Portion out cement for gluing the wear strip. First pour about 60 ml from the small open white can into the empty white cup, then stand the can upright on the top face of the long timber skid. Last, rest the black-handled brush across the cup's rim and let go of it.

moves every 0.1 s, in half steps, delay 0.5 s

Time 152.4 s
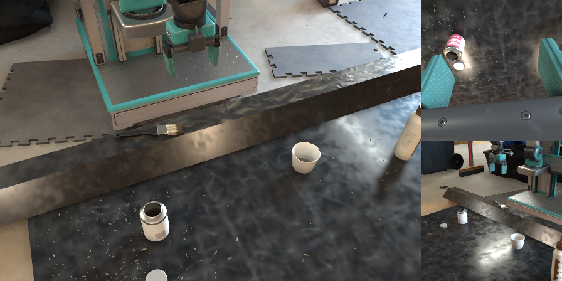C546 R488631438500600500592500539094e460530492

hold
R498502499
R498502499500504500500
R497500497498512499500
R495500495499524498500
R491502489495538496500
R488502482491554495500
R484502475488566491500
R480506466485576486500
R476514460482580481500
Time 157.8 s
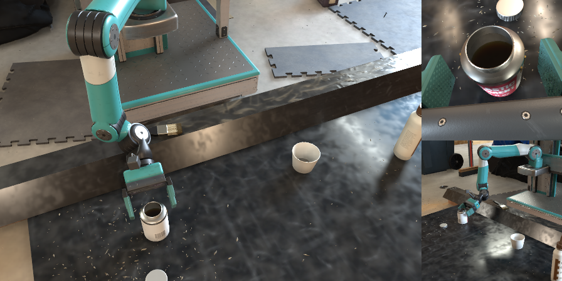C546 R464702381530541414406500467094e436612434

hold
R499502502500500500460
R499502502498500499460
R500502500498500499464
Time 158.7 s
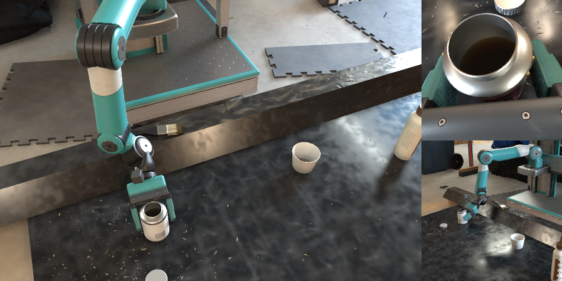C546 R465707379530540414406500467064e437616434

hold
R498496501
R499486502
R502468501
R505454504
R512442508500496500500
R525444513500492500500
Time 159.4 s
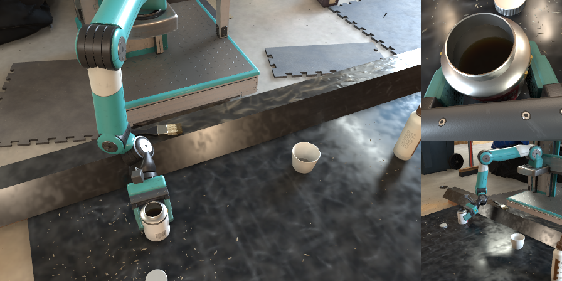C546 R465707379530540414406500467064e437615434

R546442523500488500500
R564448532500486500500
R580464541500482500500
R593480548501476498500
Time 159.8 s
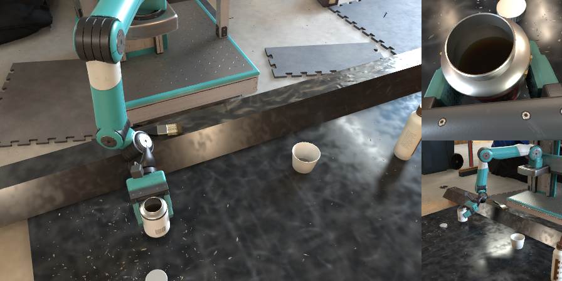C546 R466700379530540414406500467064e438606434

R605492556501474498500
R611498557498472499500
R615502558498472499500
R613502558501472498500
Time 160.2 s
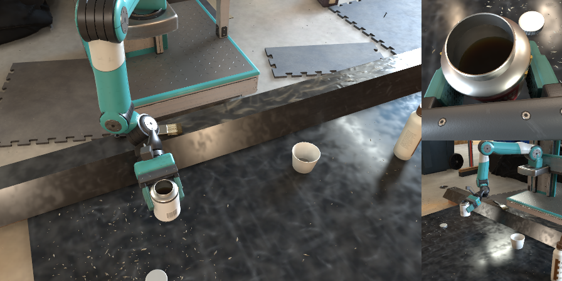C546 R477688385538541417409500459064e445596435

R614502560501472498500
R610500559500474500500
R610500559499472502500
R612498560497470503500
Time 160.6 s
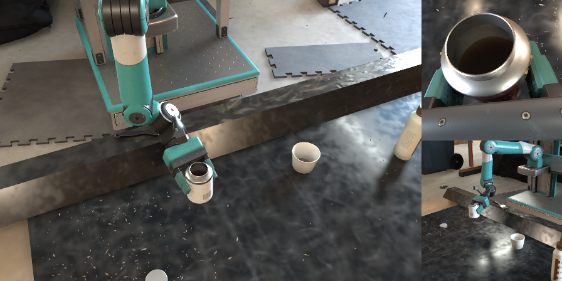C546 R499686396552541425418499442064e458596435

R607498554491468510500
R603494549485464517500
R593492540477462525500
R582492533469462529500
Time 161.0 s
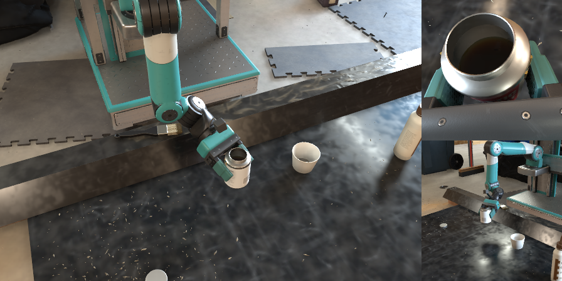C546 R524686409566541437431500427064e476595440

R566496522465466528500
R552502514462468527500
R534506503460472524500
R519506497461476522500
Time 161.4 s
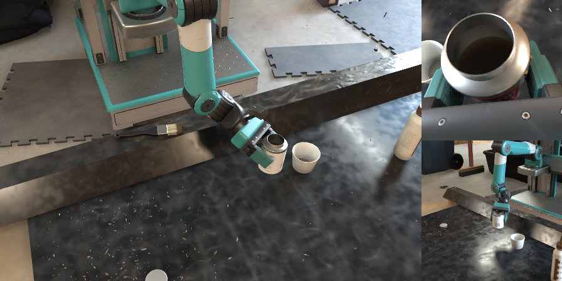C546 R547686420576543452452488413064e492591448

R510506492462480519500
R504506493464484517500
R500508494472488513500
R499506496481492507500
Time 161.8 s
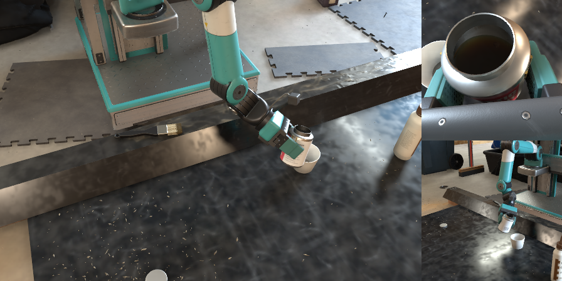C546 R560686424578547459480457412064e500589455

hold
R501500498496498499500
R498500499498500499500
hold
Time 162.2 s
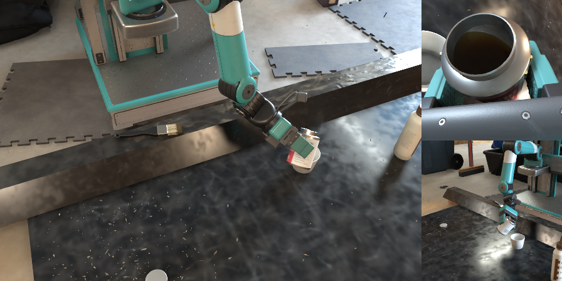C546 R563687422577547457499433426064e502591456

hold
hold
hold
hold
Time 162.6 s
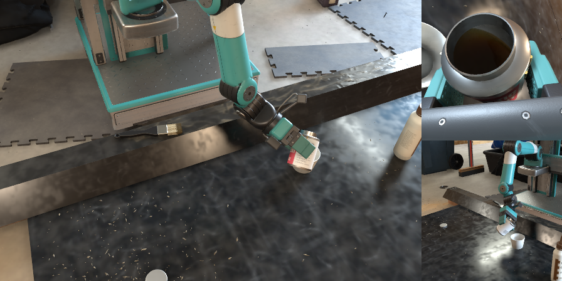C546 R563688422577546456502428430064e502592455

R498498499
hold
hold
hold
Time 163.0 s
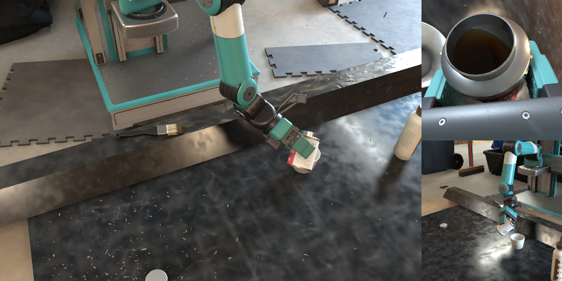C546 R563688422577546456502428430064e502592455

hold
R498498499496500501500
R499498498491500504500
R501498498484500506500
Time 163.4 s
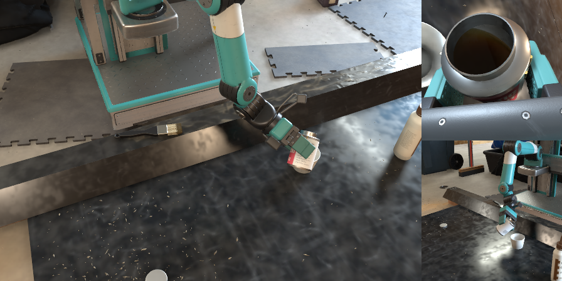C546 R563688422577546456502429430064e502592455

R501500498477500508500
R499502498470500510500
R497506497467500514500
R497508497465500513500
R498508499465500513500
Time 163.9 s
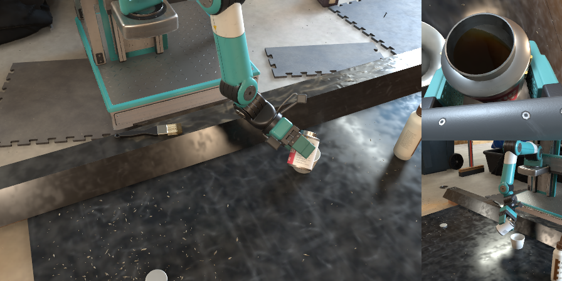C546 R563688421576545454504426433064e503592456

R498508499468500512500
R500506500473500509500
R499506502479500507500
R499504502488500505500
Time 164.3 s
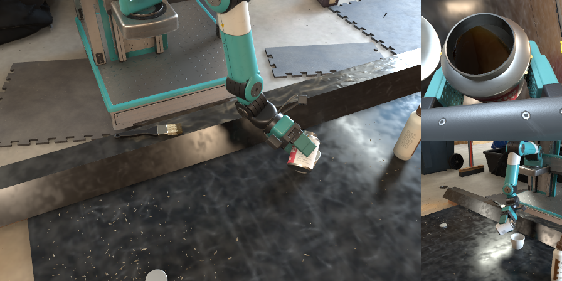C546 R563688421573541444511414451064e508594461

R498502499495500503500
R498500501
R499500504
R502500507
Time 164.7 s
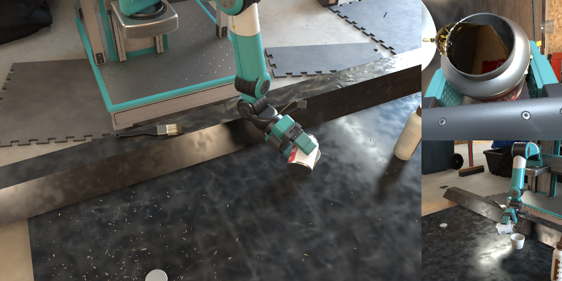C546 R563690421570533437518406471064e514598466

R502500507
R502498507
R502500507
R502500507
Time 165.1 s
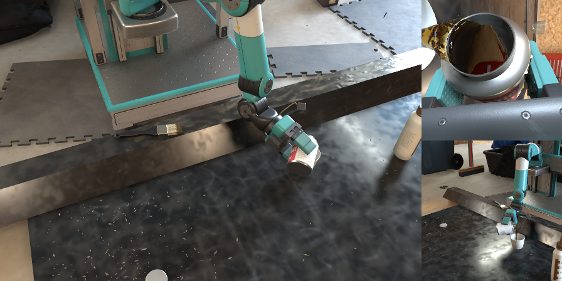C546 R563690421569532435520405474064e515598467

R500500506
R501498504498500499500
hold
R499500502
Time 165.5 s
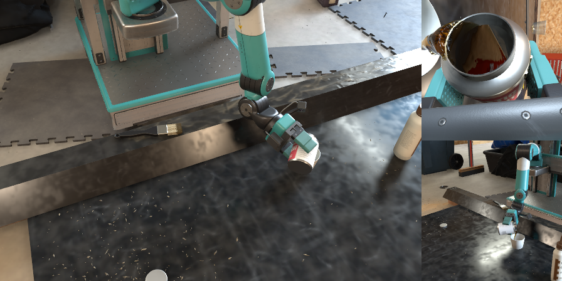C546 R563690422569532436520406474064e517598469

hold
hold
hold
hold
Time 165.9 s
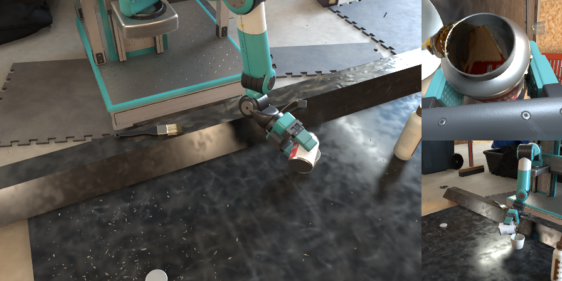C546 R564690424569532435520405474064e518599470

hold
hold
hold
hold
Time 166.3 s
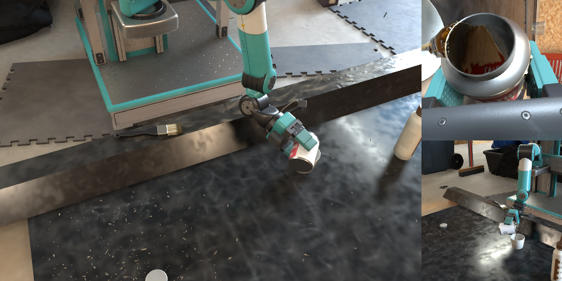C546 R564690424569532435520405475064e518599470

hold
hold
hold
hold
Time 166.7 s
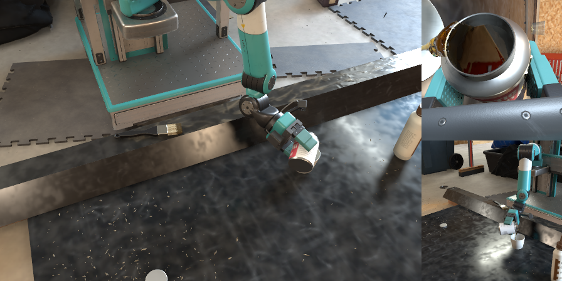C546 R564690424569532435520405475064e518599470

hold
hold
hold
hold
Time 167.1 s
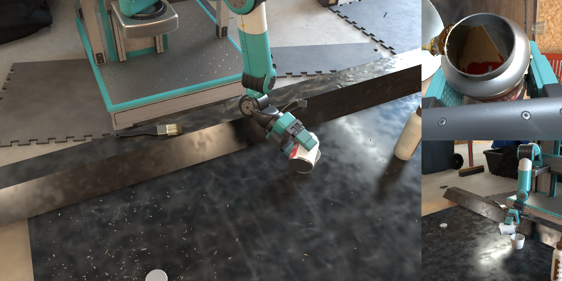C546 R564690424569532435520405475064e518599470

R498498499502502499500
R498496499507502496500
R496494499519504493500
R494490500533508486500
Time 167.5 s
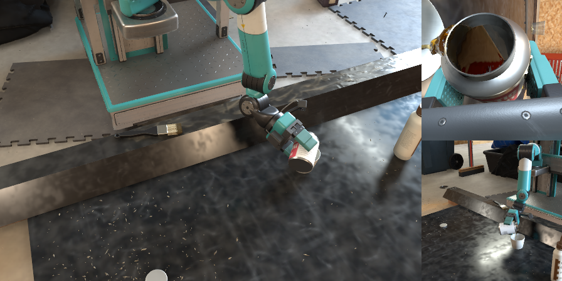C546 R564690424569532435520405475064e518599470

R495486503548512478500
R494486507557514472500
R495488511560516469500
R498486514563516466500
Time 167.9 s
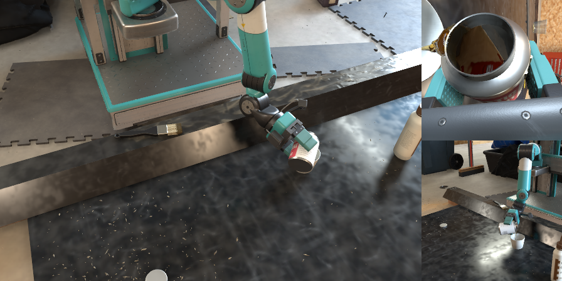C546 R564690423569533436518406470064e516597469

R500486516562516463500
R500484523561514461500
R490492537561508461500
R476496551558498464500
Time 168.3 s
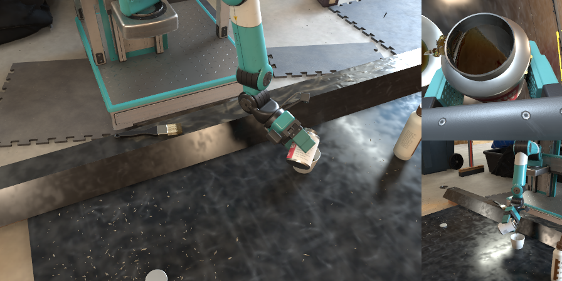C546 R563688424570544443499421438064e510589464

R451502572550484470500
R431504585537472477500
R415506591525462484500
R409502589513456491500
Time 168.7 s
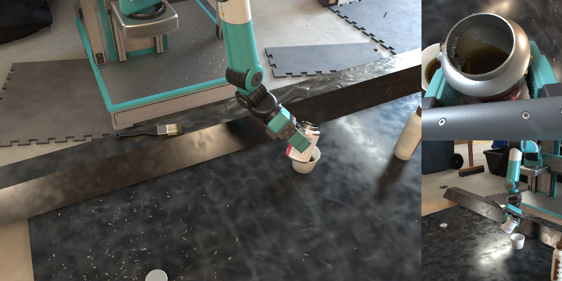C546 R563685429576547456474460412064e503587458

R407502589505454495500
R408502587501452498500
R408504587500452500500
R408504587500454500500
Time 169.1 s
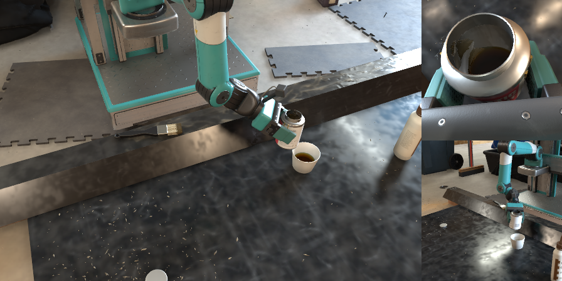C546 R552685444588543482482496402064e488597445

R415508582500456500500
R427514571500462500500
R449522548502474501500
R472526527500484500500
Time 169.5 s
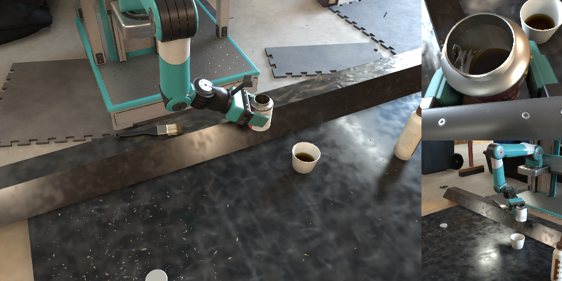C546 R533684461591541512514499401064e471600437

R488526513
R495522505499498502500
R498514501
R500510500
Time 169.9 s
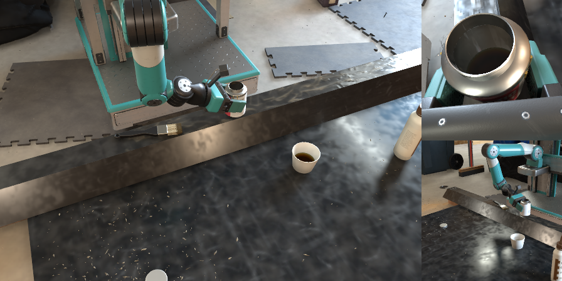C546 R517686477584540536540500408064e459603434

hold
hold
hold
hold
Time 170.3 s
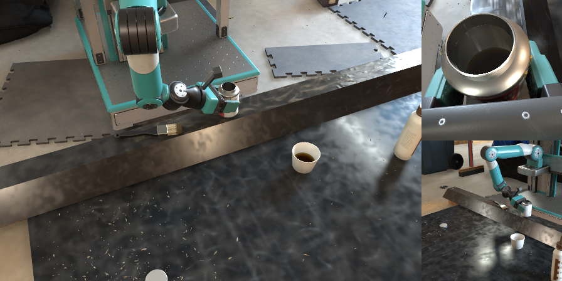C546 R514691479582541540544500410064e459606434

hold
hold
hold
hold
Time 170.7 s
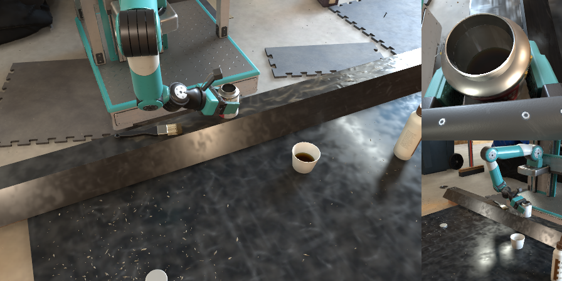C546 R514691479582541540544500410064e459607434

hold
hold
hold
R500500500500500500500
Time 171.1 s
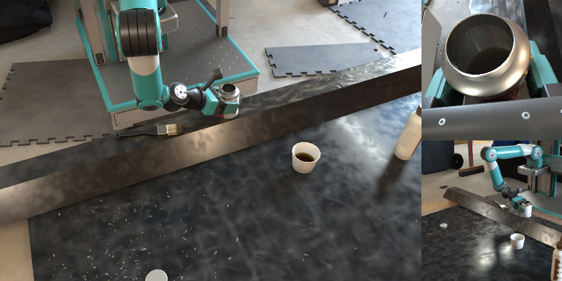C546 R514691479582540540544500410064e459607434

hold
hold
hold
hold
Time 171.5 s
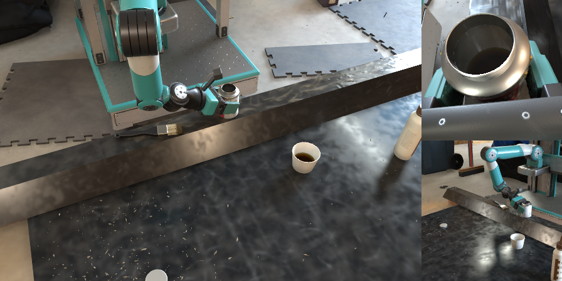C546 R514691479582540540544500410064e459607434

R498502501500500500524
hold
hold
hold
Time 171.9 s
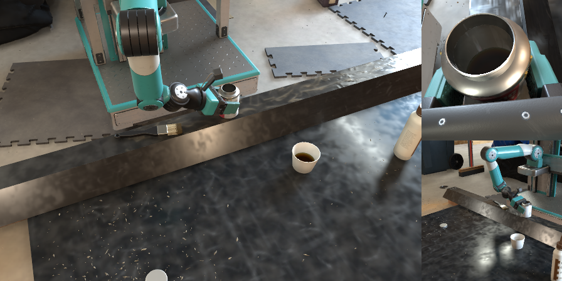C546 R515691479582541540544500410064e459607434

R498498499
R494494498
R489480495
R480462490
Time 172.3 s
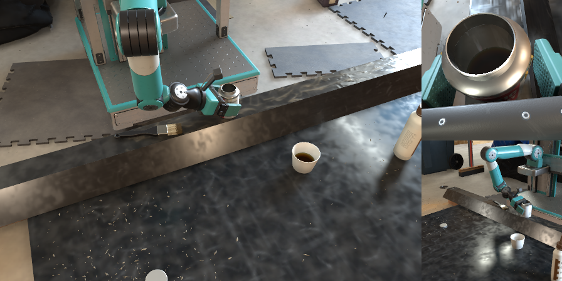C546 R514691479582541540544500410088e459607434

R475448485
R473442476498502499500
R474444458489508503500
R475446433475516508500
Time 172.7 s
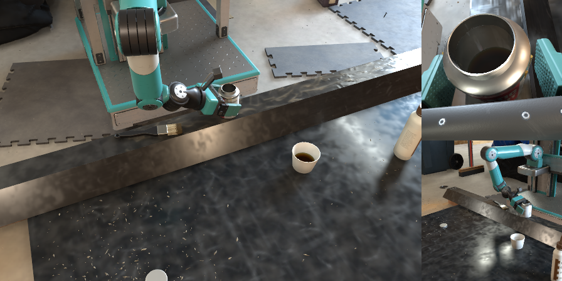C546 R514690479582541540544500410088e458605434

R475458410458526517500
R472480397446534531500
R467496393445536543491
R462506398450536553500
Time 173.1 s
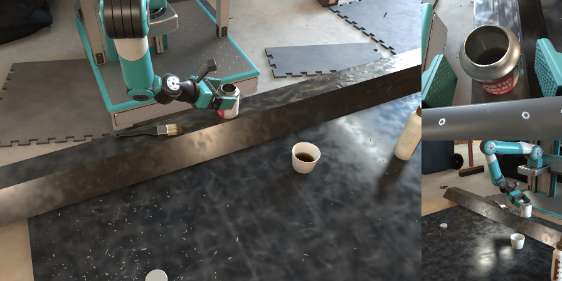C546 R509679475582541539543499410088e450590436

R452514416461532560478
R441522436474528565500
R426530461490524566485
R414538489506520562500
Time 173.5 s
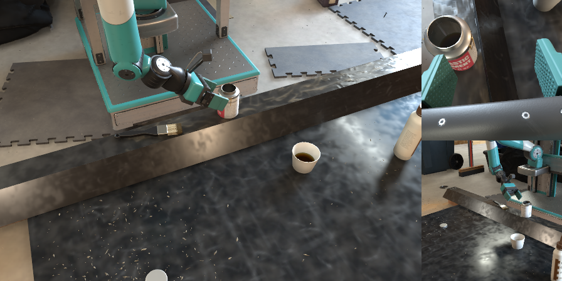C546 R503672455578562506527475407088e449569445

R404542517519518553497
R394546539529516545500
R394546552535512532500
R405546559532508521500
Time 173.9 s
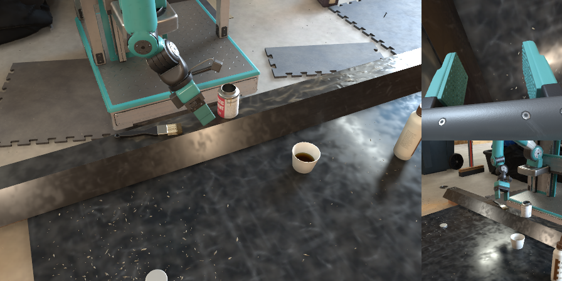C546 R492675439543587475522463410052e462555456

R425540554522506510500
R446534547514504504500
R469524531
R488512515
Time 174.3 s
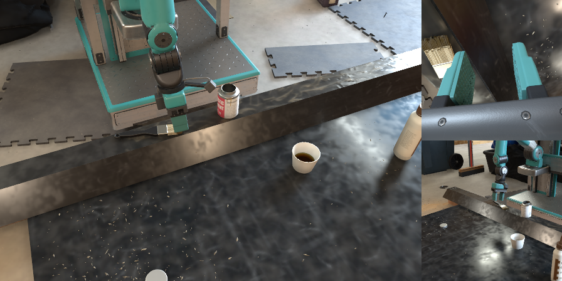C546 R472683444507599486520485403044e464558454

hold
hold
hold
hold
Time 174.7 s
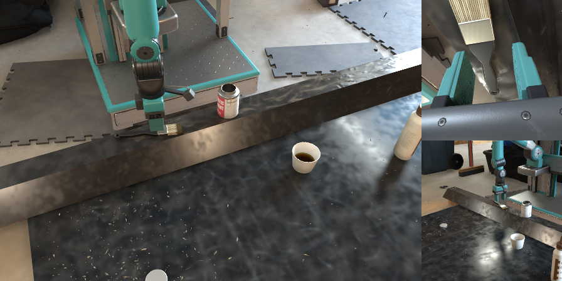C546 R458691454501600500517500401044e456564448

R498504499
hold
R500504500
hold
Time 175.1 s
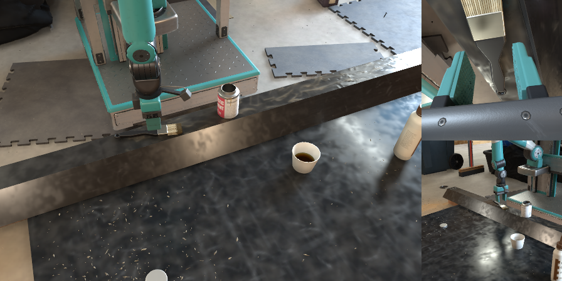C546 R457691455500600500517500401044e456564448

R500502500
hold
hold
R490500499
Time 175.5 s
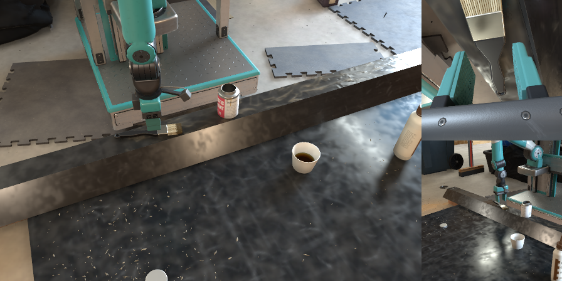C546 R457692455500600500517500401044e456565448

R480502499
R466506497
R454514496500502500500
R450524494
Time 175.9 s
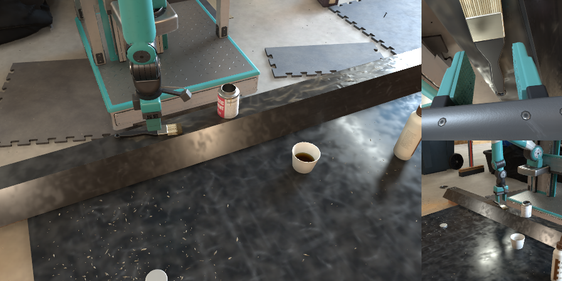C546 R457692455500600500517500401044e456565448

R456530494
R472534496
R486534498
R496526499
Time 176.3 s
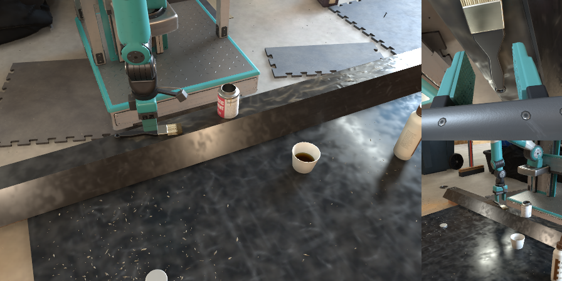C546 R452692454500600500517500401044e449566446

R500518500
R500510500
hold
hold
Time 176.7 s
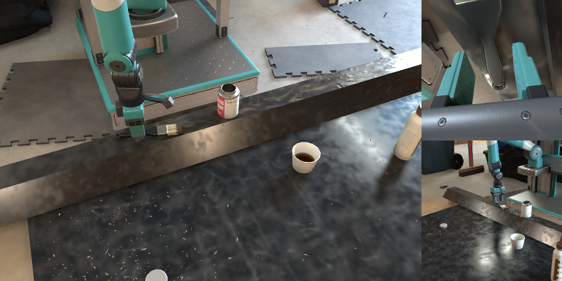C546 R444699453500600500516500401044e442573443

R500502500500500500470
hold
hold
hold
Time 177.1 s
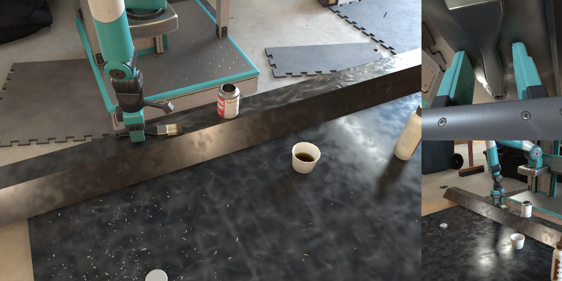C546 R444702453500600500516500401044e442575441

hold
hold
hold
hold
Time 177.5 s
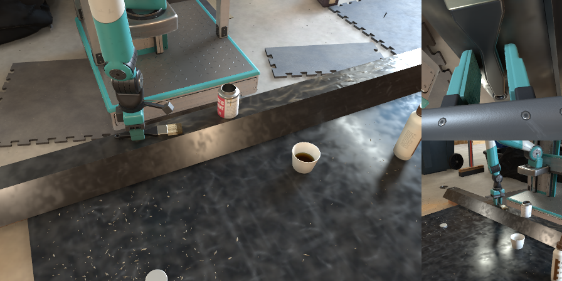C546 R444702453500600500516500401029e442575441

R498496501
R498490501
R500478500
R502470501
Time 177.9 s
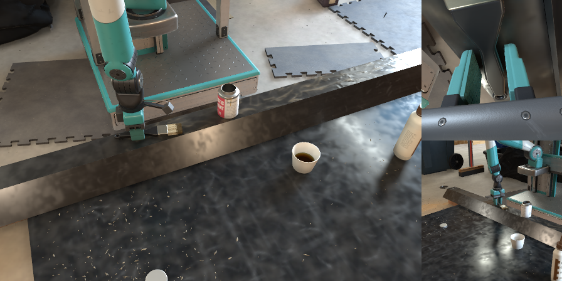C546 R444702453500600500516500401029e442575441

R507466498
R516466496500498500500
R533474493500494500500
R553484488500490500500
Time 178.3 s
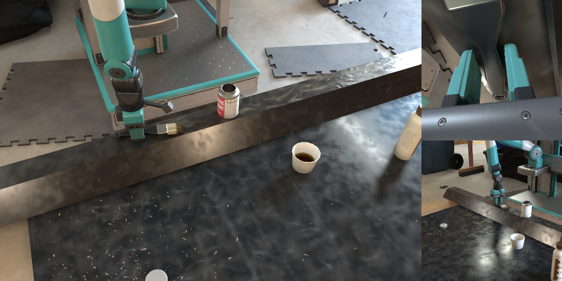C546 R444700453500600500516500401029e442573443

R578494482500486500500
R595498478501484498500
R613500473501482498500
R626502470501480498500
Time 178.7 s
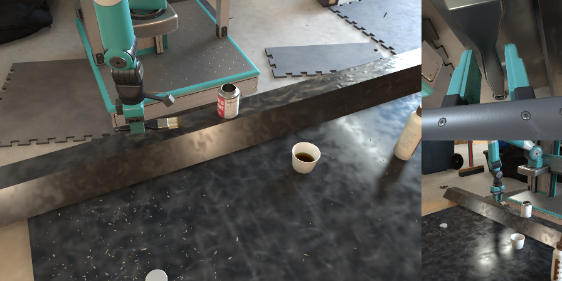C546 R447693453500600500517500401029e447565447

R630502471500478500500
R635502471498476499500
R635500471499478498500
R633500470501478498500
